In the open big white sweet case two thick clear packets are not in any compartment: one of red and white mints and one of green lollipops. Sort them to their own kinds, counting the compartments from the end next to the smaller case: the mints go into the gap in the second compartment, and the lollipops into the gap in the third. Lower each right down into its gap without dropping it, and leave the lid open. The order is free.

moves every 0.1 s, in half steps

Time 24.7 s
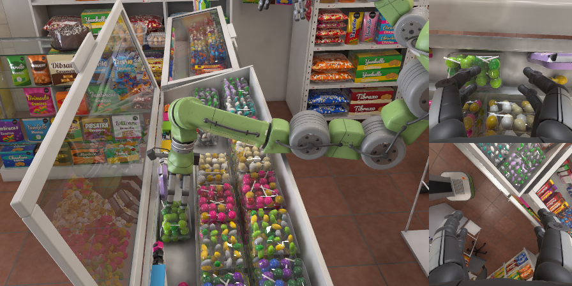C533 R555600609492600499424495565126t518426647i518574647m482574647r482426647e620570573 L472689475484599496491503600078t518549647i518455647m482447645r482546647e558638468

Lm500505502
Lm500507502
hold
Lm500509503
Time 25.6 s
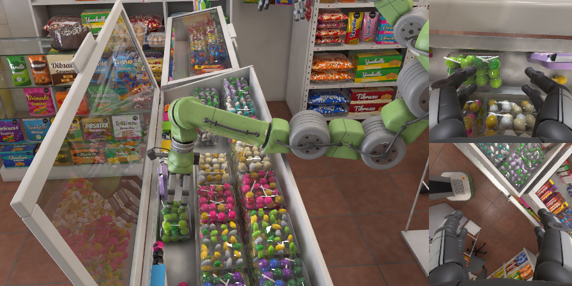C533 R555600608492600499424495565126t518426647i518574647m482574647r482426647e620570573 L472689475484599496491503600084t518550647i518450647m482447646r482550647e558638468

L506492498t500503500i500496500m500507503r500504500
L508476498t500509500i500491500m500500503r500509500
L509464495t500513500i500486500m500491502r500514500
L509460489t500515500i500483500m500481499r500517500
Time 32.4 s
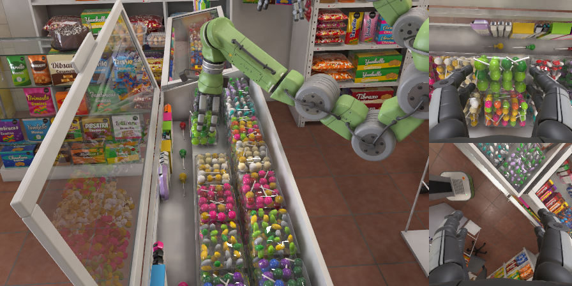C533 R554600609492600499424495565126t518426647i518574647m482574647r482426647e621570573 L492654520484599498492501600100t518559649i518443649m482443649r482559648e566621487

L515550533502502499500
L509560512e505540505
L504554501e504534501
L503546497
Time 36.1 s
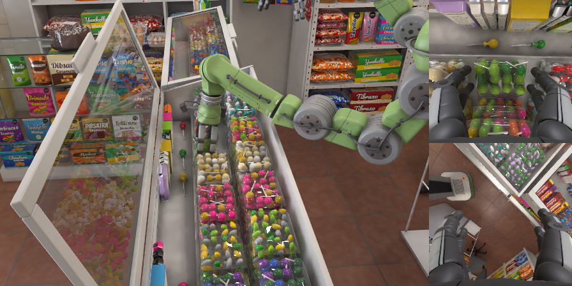C533 R555600609492600499424495565126t518426647i518574647m482574647r482426647e620570573 L490679523486599499494500600106t518562648i518440649m482440649r482560649e566637489

L478470494t500493499i500506500m500505500r500494500
L480470495t500495500m500504500r500496500
L486474495t500499500i500501500m500502500r500497500
L495474497t500505500i500495500m500497500r500502500
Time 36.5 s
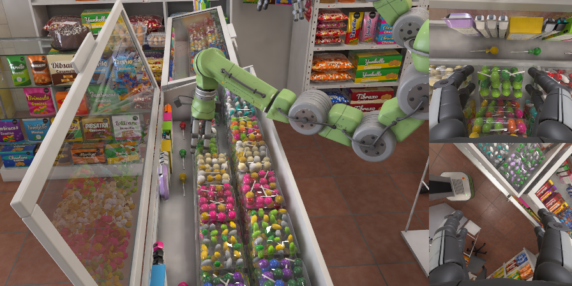C533 R554600608492600499424495565126t518426647i518574647m482574647r482426647e620570573 L486674522485599499493500600096t518557648i518444649m482443649r482558649e563633489

R508500498 L499464498t500510500i500489499m500491499r500509499
L508446500t500508499i500491498
L517430502499500502500t500504499i500496498m500496498r500505498
L530414502498500507500t500506500i500493499m500493499r500507499
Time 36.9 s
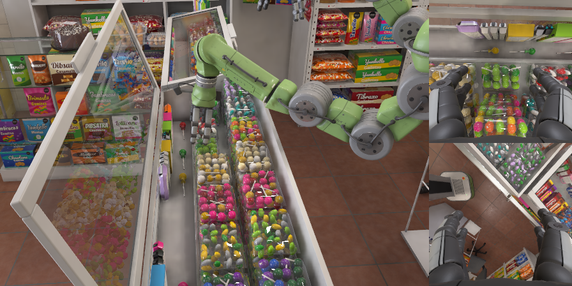C533 R554600609492600499424495565126t518426647i518574647m482574647r482426647e620570573 L487662522483599499493500600115t518566647i518435647m482435647r482566647e563627489

L538404502499500513500t500506500i500491499m500491499r500508499
L542402503499500519500t500506500
L540408504497500521500t500504500i500497500
L532430502498500517500
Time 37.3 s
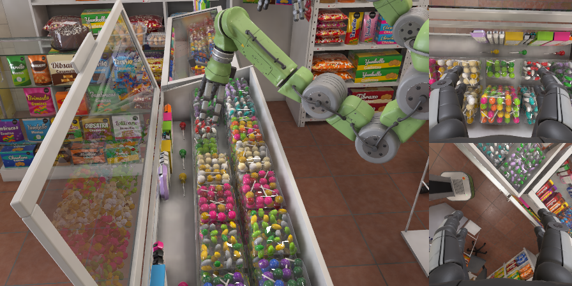C533 R555600608492600499424495565126t518426647i518574647m482574647r482426647e620570573 L494643523470595498493500600126t518574647i518426646m482426647r482574646e571621489

L521456503499500511500t500501500
L511480501
R504500499
hold
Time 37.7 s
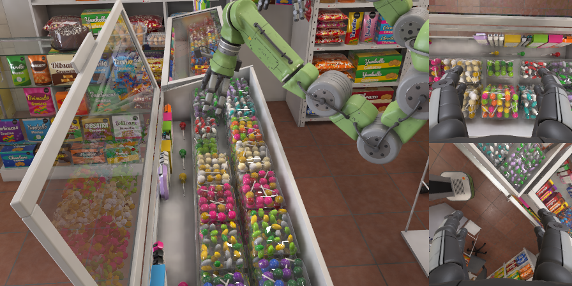C533 R555600609492600499424495565126t518426647i518574647m482574647r482426647e620570573 L496640523467594498493500600126t518574647i518426647m482426647r482574646e573620489

L504498499
hold
hold
hold
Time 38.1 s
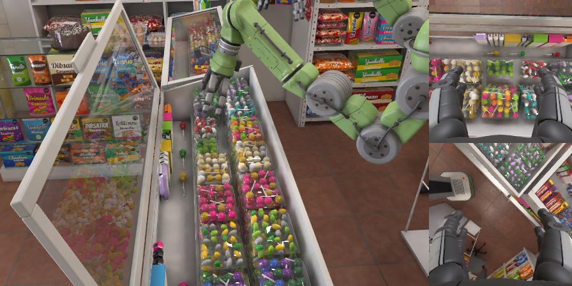C533 R555600608492600499424495565126t518426647i518574647m482574647r482426647e621570573 L496639523467594498493500600126t518574647i518426647m482426647r482574646e573619489

hold
hold
hold
hold
hold
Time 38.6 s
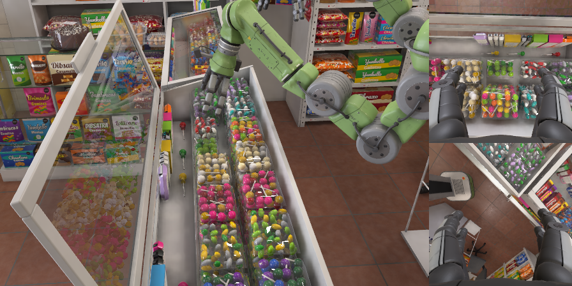C533 R554600609492600499424495565126t518426647i518574647m482574647r482426647e620570573 L496640523467595498493500600126t518574647i518426647m482426647r482574646e573619489

hold
hold
hold
hold
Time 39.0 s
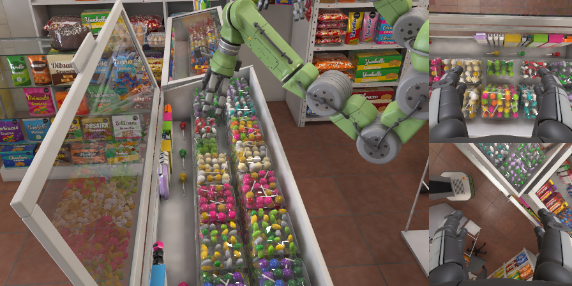C533 R555600608492600499424495565126t518426647i518574647m482574647r482426647e621570573 L496640523467595498493500600126t518574647i518426647m482426647r482574647e573619489

done
